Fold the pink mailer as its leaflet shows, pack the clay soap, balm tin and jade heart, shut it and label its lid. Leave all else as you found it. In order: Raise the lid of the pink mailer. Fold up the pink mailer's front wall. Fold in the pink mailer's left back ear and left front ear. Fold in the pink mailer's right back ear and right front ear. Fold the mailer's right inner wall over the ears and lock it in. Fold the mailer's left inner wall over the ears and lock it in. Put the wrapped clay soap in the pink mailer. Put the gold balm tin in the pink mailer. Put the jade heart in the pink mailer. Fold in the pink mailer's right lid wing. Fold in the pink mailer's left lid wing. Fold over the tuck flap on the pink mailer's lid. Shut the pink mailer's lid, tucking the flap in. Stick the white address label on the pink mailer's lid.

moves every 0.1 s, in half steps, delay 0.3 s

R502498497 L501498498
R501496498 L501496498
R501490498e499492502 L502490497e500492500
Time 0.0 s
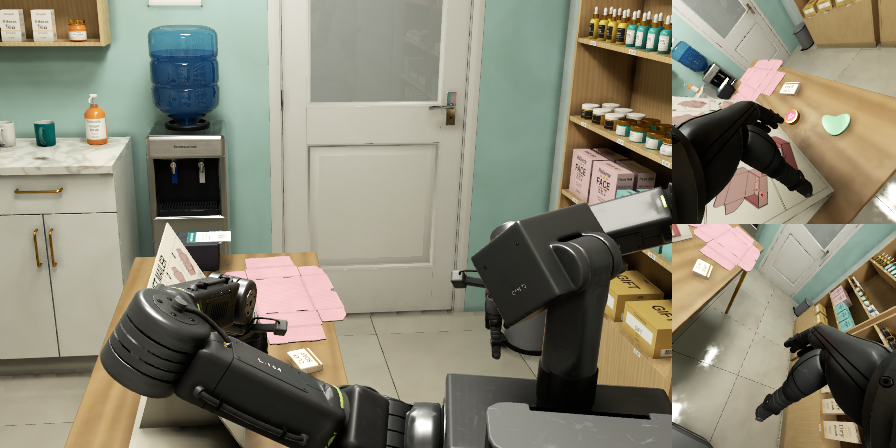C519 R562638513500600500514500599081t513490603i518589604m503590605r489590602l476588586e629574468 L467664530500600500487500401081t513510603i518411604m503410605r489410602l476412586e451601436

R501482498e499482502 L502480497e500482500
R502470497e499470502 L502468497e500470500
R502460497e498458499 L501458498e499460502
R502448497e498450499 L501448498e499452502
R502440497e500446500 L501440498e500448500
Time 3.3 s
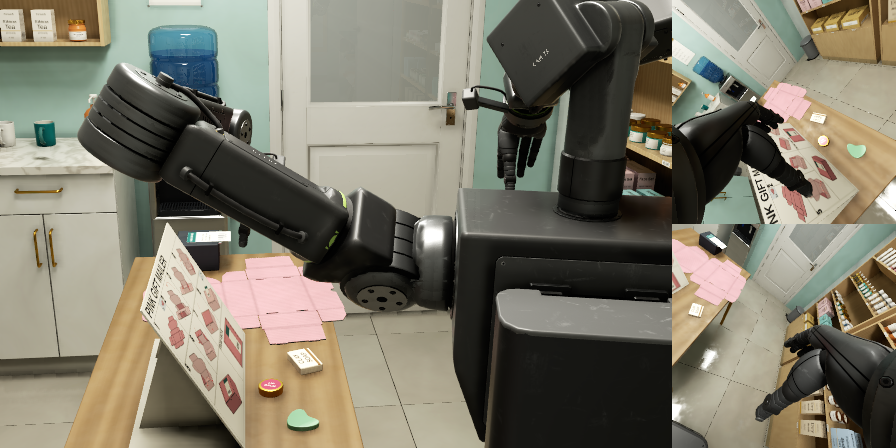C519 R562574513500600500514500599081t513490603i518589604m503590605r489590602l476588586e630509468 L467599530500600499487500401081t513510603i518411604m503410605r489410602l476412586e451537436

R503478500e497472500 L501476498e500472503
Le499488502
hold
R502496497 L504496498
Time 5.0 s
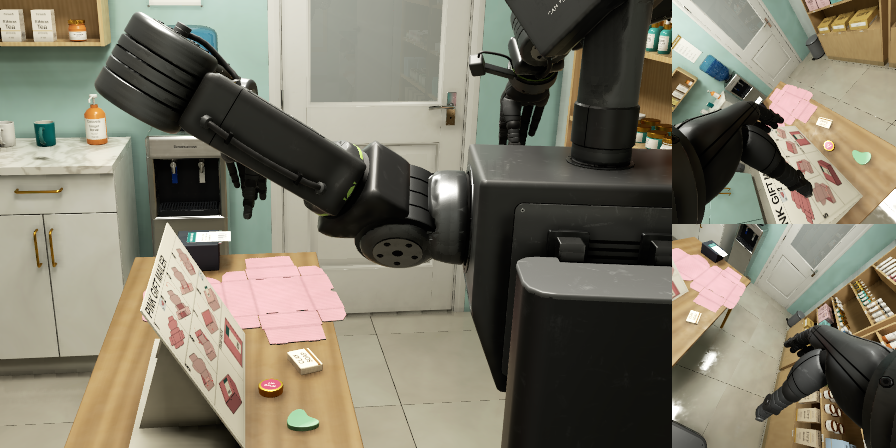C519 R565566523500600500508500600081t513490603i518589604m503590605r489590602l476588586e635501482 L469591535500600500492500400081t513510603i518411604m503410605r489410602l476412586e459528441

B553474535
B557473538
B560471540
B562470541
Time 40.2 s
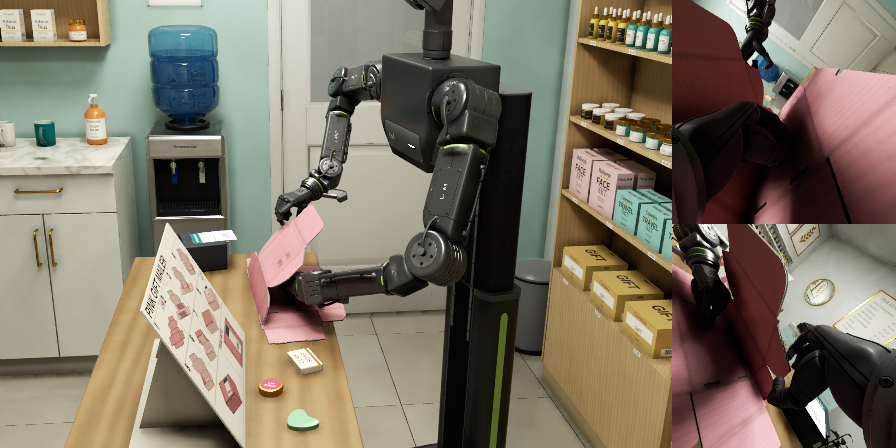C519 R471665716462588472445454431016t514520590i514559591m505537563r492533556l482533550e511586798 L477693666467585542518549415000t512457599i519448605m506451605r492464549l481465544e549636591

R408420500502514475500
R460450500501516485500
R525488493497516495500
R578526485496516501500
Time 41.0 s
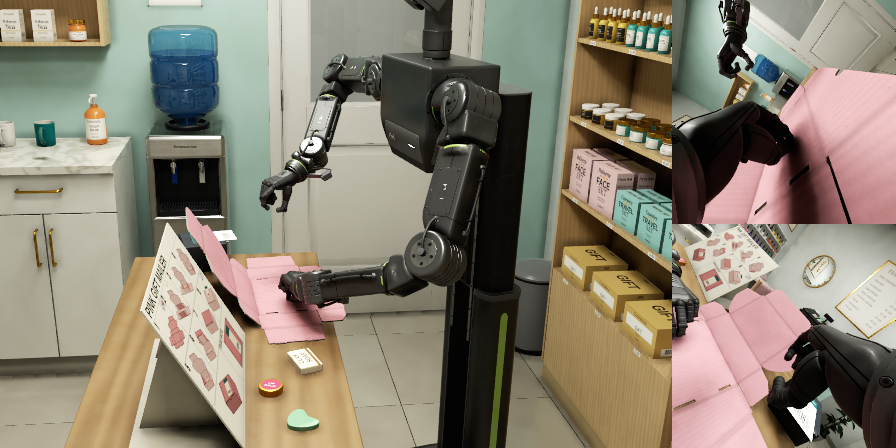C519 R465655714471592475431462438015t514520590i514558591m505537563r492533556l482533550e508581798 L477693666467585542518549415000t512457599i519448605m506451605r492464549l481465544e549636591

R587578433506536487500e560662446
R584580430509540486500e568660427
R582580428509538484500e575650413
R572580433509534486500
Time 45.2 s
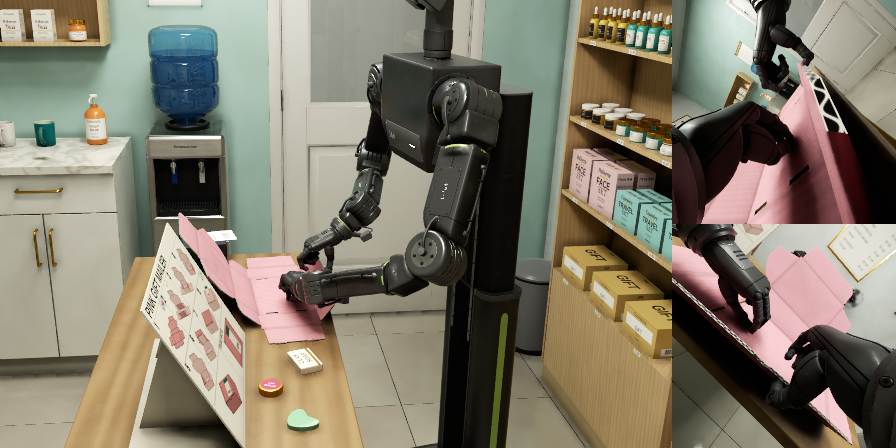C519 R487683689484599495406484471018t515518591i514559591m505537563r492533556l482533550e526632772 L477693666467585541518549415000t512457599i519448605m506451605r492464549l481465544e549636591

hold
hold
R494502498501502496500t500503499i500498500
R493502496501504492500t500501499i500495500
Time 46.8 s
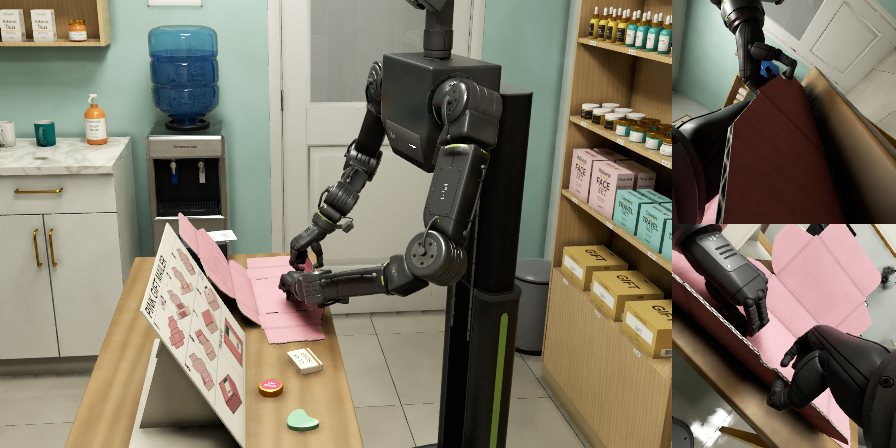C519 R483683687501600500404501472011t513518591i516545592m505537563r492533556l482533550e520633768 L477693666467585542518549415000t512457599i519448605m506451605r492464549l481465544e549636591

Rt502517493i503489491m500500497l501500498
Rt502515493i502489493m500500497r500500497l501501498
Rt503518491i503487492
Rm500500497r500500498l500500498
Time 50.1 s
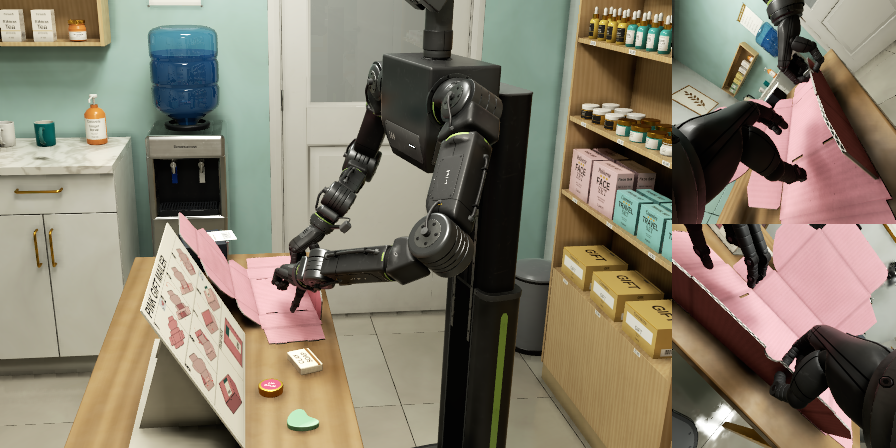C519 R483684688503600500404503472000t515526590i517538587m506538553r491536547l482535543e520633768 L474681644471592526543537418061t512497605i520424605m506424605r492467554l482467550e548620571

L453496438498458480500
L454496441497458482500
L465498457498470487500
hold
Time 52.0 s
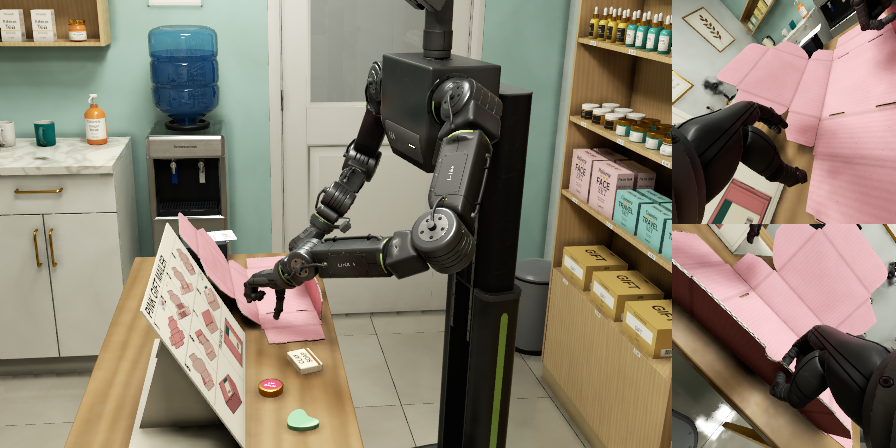C519 R483684688503600500404503472000t515526590i517538587m506538553r491536547l482535543e520633768 L463679627480597515575525439062t512498605i520424605m506424605r492466555l482467550e549620570

Lt500504500i498495500m499515496
Lt500508500i495490500m499532481
Lt500511499i494490499m500535466
Lt500509498i495493498m500524464
Lt500505499i498497499m500509476
Li499498499m501502490
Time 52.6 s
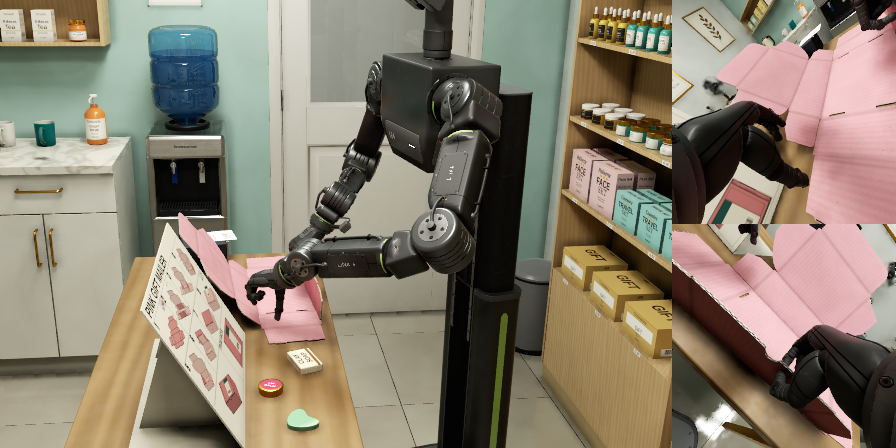C519 R483684688503600500404503472000t515526590i517538587m506538553r491536547l482535543e520633768 L463679627480597515575525439059t512506604i515414605m504454587r492466555l482467550e549620570

Lm500501496
hold
Lm500500499
hold
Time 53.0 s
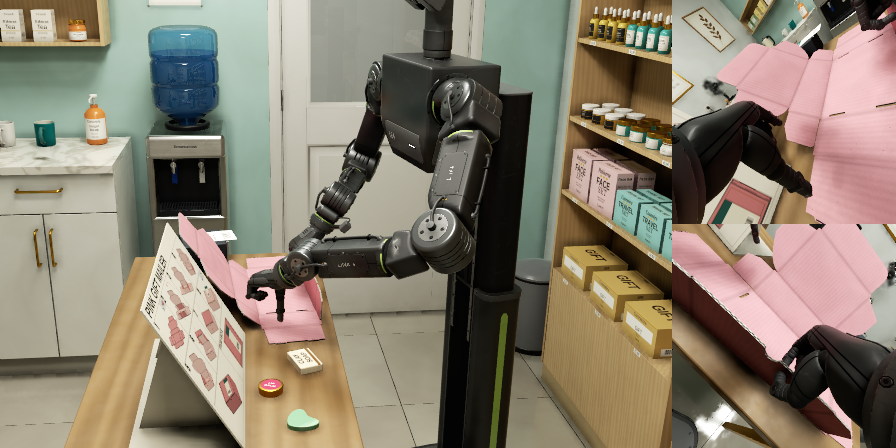C519 R483684688503600500404503472000t515526590i517538587m506538553r491536547l482535543e520633768 L463679627480597515575525439060t512511603i513413605m505464563r492466555l482467550e549620570

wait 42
L484508505498490493500
L468514508493480489500
L459524510490474486500
L461532510490474486500
L472542508493480489500
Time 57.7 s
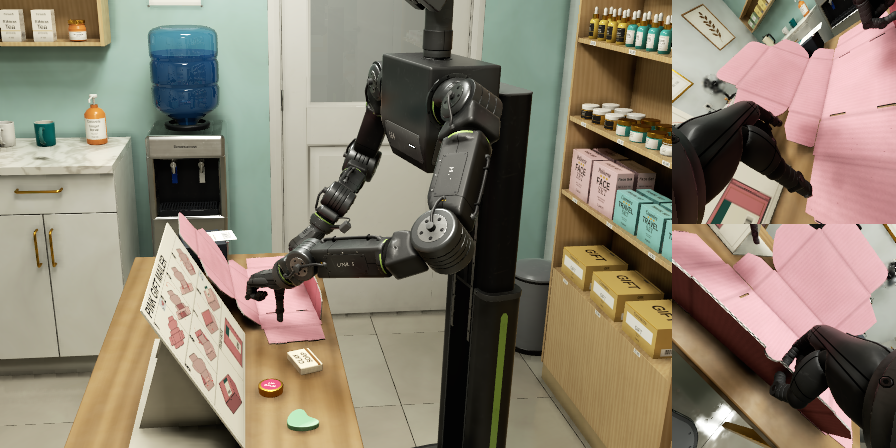C519 R483684688503600501404503472000t515526590i517538587m506538553r491536547l482535543e520633768 L462680628483598513579522442060t512511603i513413605m505463563r492466555l482467550e548621572

L486546506496486494500
L503534505
L515518505500500500500
L529498501499512502500
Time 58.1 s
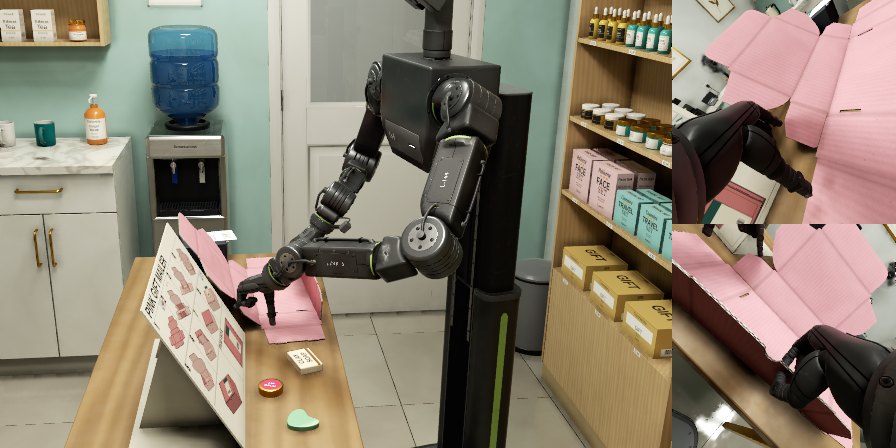C519 R483684688503600500404503472000t515526590i517538587m506538553r491536547l482535543e520633768 L457687629488599507587514452060t512511603i513413605m505463563r492466555l482467550e545627579

L540488500501528503500
L544482502503540503500
L541484503503546503500i504502501
L532488512505550504500i505503502
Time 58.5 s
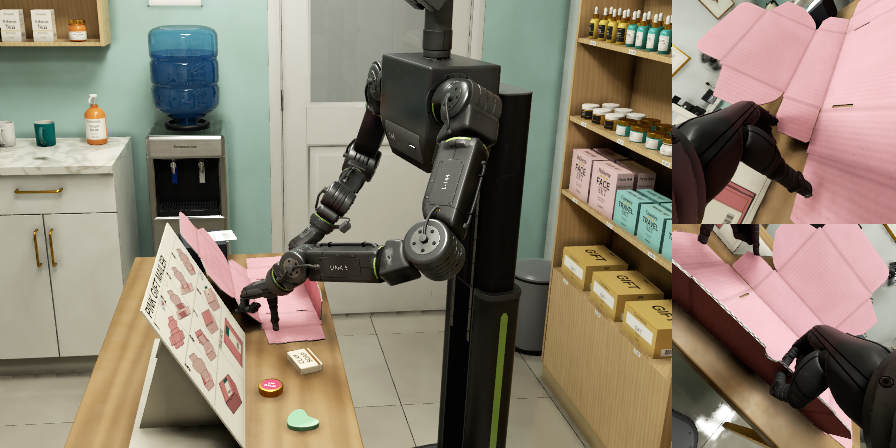C519 R483684688503600500404503472000t515526590i517538587m506538553r491536547l482535543e520633768 L460686629487599508584515448062t512511603i510409603m505463563r492466555l482467550e547626577

L519490521505550504500i506503502
L502494534507552504500i506502502
L486492544507550504500
L474494555507540504500
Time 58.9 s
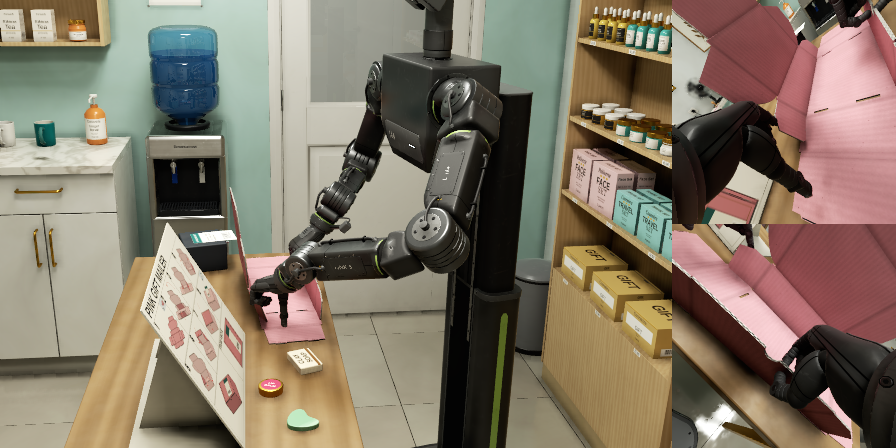C519 R483684688503600501404503472000t515526590i517538587m506538553r491536547l482535543e520633768 L467683630486598514567520429061t512511603i512411604m505463563r492466555l482467550e545618570

L466500558505530504500
L464510558502518501500i501497499
L464518552
L469520538i500495498
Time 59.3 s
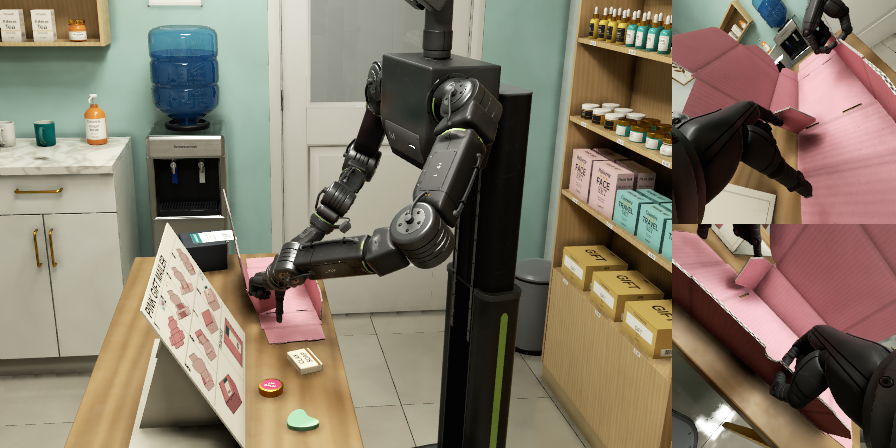C519 R483684688503600501404503472000t515526590i517538587m506538553r491536547l482535543e520633768 L464682638488597521548524416059t512511603i515415605m505463563r492466555l482467550e538619574

L477516518
L499496477i499497499
L522478438
L547476412500502500500i498499499
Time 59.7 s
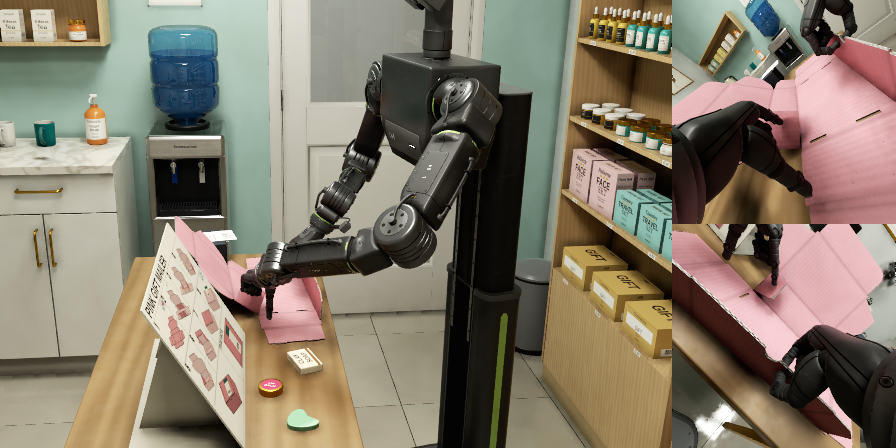C519 R483684688503600500404503472000t515526590i517538587m506538553r491536547l482535543e520633768 L459685645489597522544524414061t512511603i515411604m505463563r492466555l482467550e532622581

L569484411500504500500e574472434
L592490431502508501500i499501500e584472437
L610492452502510501500e591470441
L622492468502512501500e593468446
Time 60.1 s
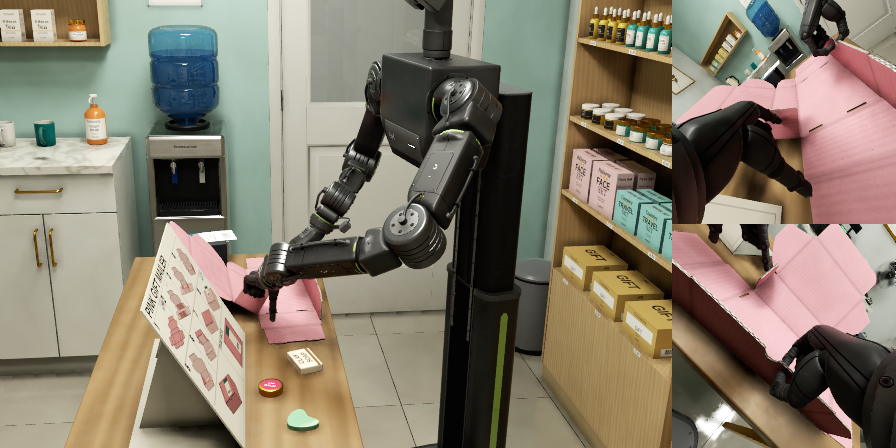C519 R483684688503600500404503472000t515526590i517538586m506538553r491536547l482535543e520633768 L465682634489597522544524413062t512511603i513410603m505463563r492466555l482467550e540619573

L629492477503512499500
L630496487503512499500
L625504503
L591526531501506498500
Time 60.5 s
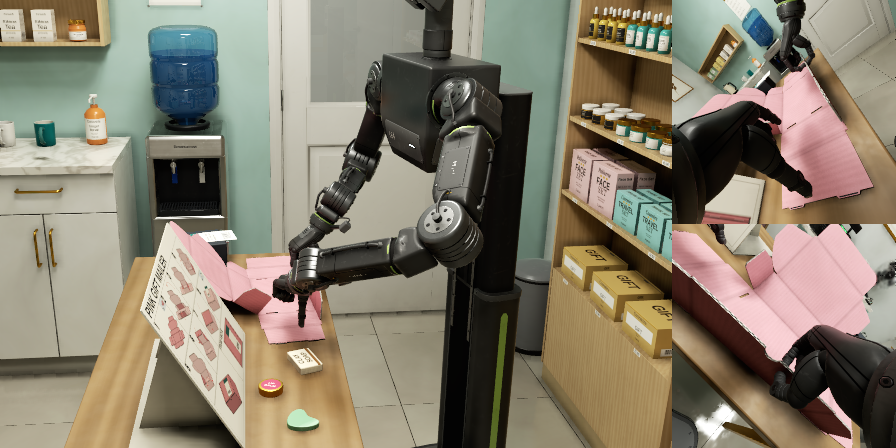C519 R483684688503600500404503472000t515526590i517538586m506538553r491536547l482535543e520633768 L484680627489597523538526411061t512511603i513410603m505463563r492466555l482467550e555613564

L548544553
L491540548
L448522530
L429504519
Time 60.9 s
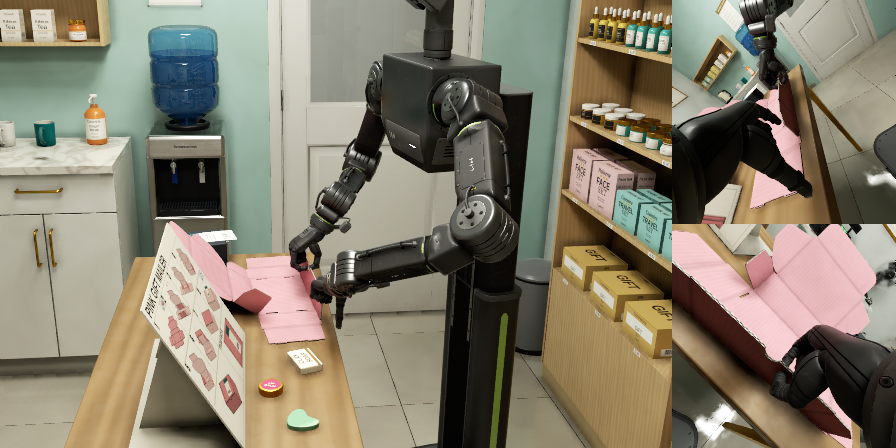C519 R483684688503600500404503472000t515526590i517538586m506538553r491536547l482535543e520633768 L501683630490597524535526410061t512511603i513411603m505463563r492466555l482467550e564612561

L426496520
L435496533500502500500e442516523
L443498547500506500500
L458498558500510500500i498499499
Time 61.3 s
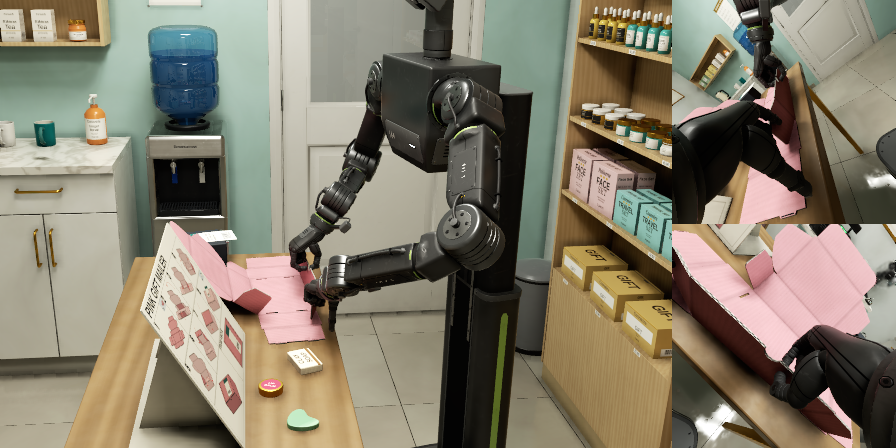C519 R483684688503600501404503472000t515526590i517538586m506538553r491536547l482535543e520633768 L492685635490597524535526410060t512511603i514412604m505463563r492466555l482467550e557617566

L473500565500510500500i498498499
L492502563500510500500
L503502556500510500500
L510502541500508500500i500498499
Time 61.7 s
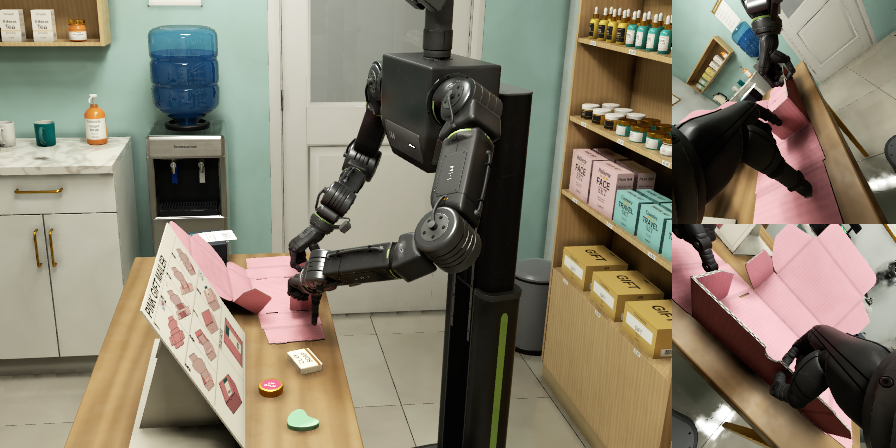C519 R483684688503600501404503472000t515526590i517538586m506538553r491536547l482535543e520633768 L486685642492596525531526409060t512511603i513413604m505463563r492466555l482467550e549620570

L508502521i501500500
L497500478500498500500i501501500
L487498435501492498500i501503501
L480492407506490496500i501504501
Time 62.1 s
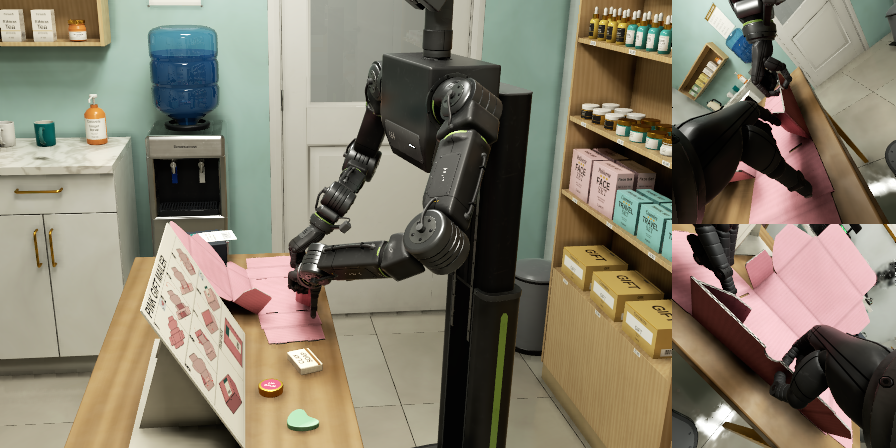C519 R483684688503600500404503472000t515526590i517538586m506538553r491536547l482535543e520633768 L487685650492596525526526407060t512511603i512412603m505463563r492466555l482467550e546621573

L473484403513496494500i501503501
L454474422522504490500i500498500
L436466444529510488500i500496500
L424460463534514486500i500496499
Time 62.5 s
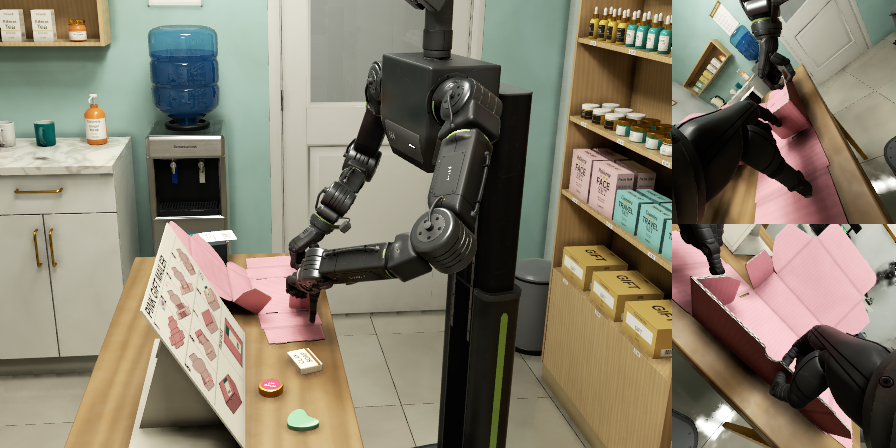C519 R483684688503600500404503472000t515526590i517538586m506538553r491536547l482535543e520633768 L485684638493596527530528409058t512511603i513416604m505463563r492466555l482467550e550619569

L423458471534516486500
L443470482524512491500
L467482491i500499500
L486494498505502497500
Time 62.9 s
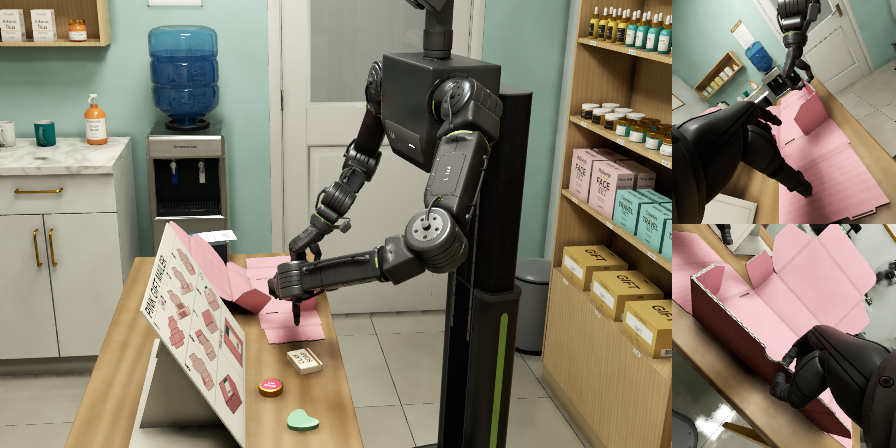C519 R483684688503600500404503472000t515526590i517538586m506538553r491536547l482535543e520633768 L475677630502590544527542413060t512511603i513412604m505463563r492466555l482467550e543620573

hold
L497502501
hold
Lt505498501i500498499m500500501
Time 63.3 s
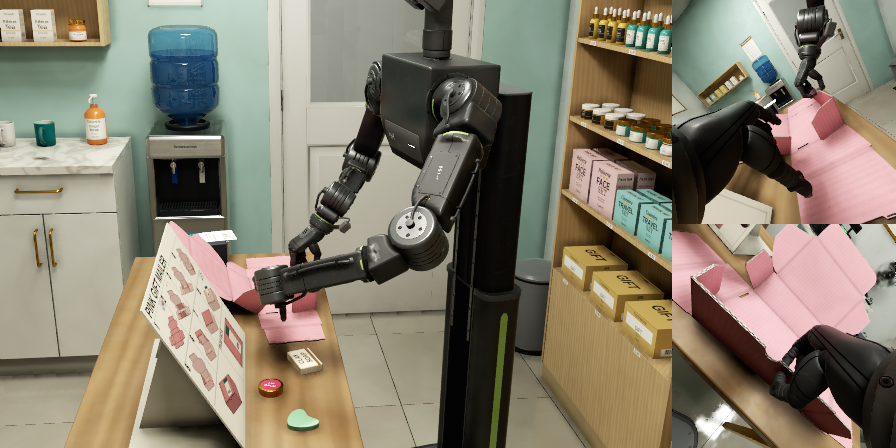C519 R483684688503600500404503472000t515526590i517538586m506538553r491536547l482535543e520633768 L471675629505587549525547415061t512511603i513411604m505463563r492466555l482467550e538621576

Lt527482502i502492497m500500512r500501506l500500501
Lt547456492i506478488m498476538r499494527l499500514
Lt546433475i508471480m498432537r495461545l494484533
Lt517424461i508477481m499414513r495423528l484449532
Lt489440465i505487487m501433489r495422503l484432508
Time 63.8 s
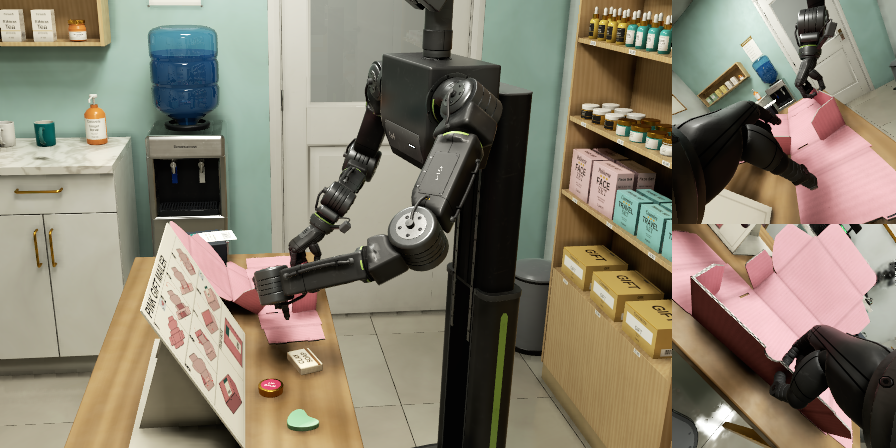C519 R483684688503600500404503472000t515526590i517538586m506538553r491536547l482535543e520633768 L471675629505587549525547415050t538495605i515403601m505462578r491467564l482468553e538621576

Li502496495m501470484l487448491
Lt488487492i501498498m500491492l497477488
Lt495495497m500494494r499492492l501492493
L491504510502496494500t497498499l501496496e491498503
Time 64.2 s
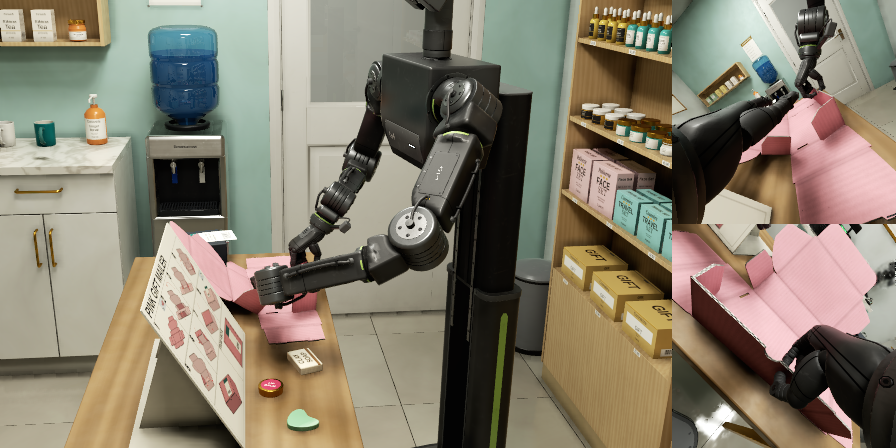C519 R483684688503600500404503472000t515526590i517538586m506538553r491536547l482535543e520633768 L471675629505587549525547415027t553418565i522380582m504377592r486387590l466405579e538621576

L483510528506490483500t497499501e480504517
L473518544511484472500t498499500e469512532
L468522555515480467500
L464524558516478465500
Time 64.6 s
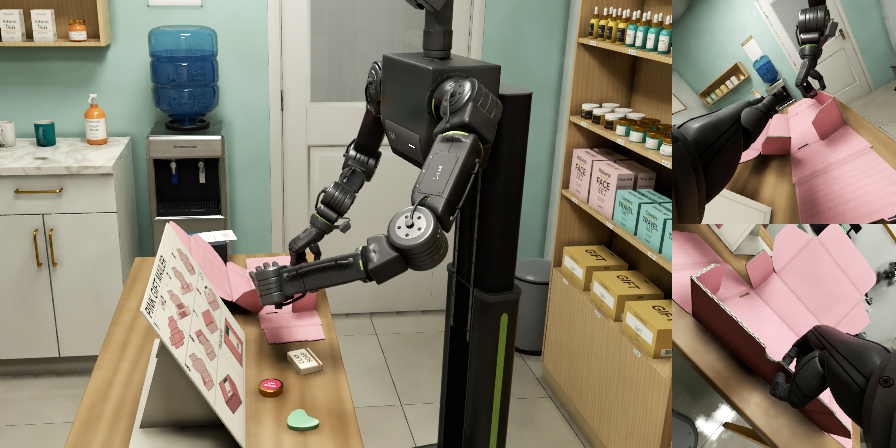C519 R483684688503600500404503472000t515526590i517538586m506538553r491536547l482535543e520633768 L470675630507586550528547416025t548413562i523379581m504371586r485379582l467397572e537621577

L464524558516478465500t501500500
L469526555513480466500
L480528550512482470500t499500500
L491530539508486475500t498499500
